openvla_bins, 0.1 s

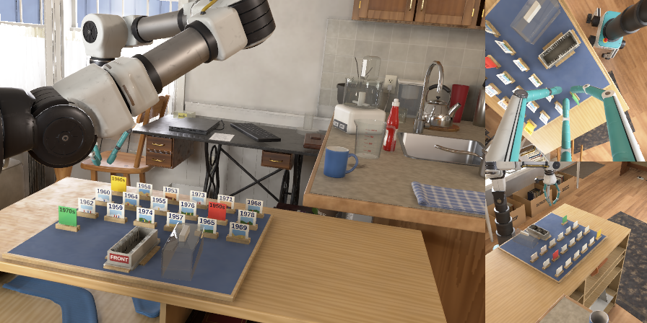R -330 -6 1203, -9 95 29, -98 -3 -20, 21, tips 0 -17 200, 15 8 200, -15 8 200. Base. Camera 561, 8 -96 -27

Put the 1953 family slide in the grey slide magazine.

134 129 129 129 125 128 31 128 128 128 128 128 128 128 128 128 128 128 128
